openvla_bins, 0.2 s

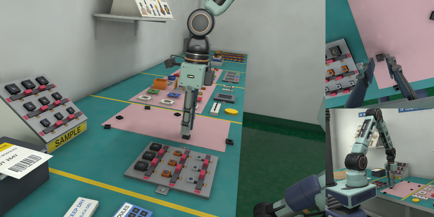R 72 48 724, -9 93 34, 32 -30 90, 32. Base. Camera 330, 8 -94 -34

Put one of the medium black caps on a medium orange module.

127 134 131 128 128 128 59 128 128 128
